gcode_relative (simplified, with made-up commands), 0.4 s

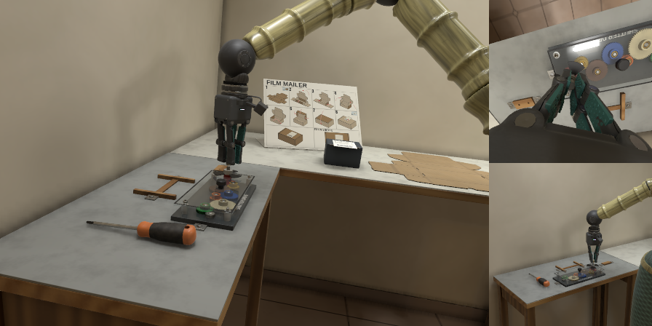R 725 -270 86, -1 0 -100, 59 81 -1, 11. Base. Camera 624 590 293, 7 -97 -25, -99 -10 9

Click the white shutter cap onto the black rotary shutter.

G91 G1 X1.4 Y1.4 Z-5.1 A0.0 B0.0 C0.0 S0.0
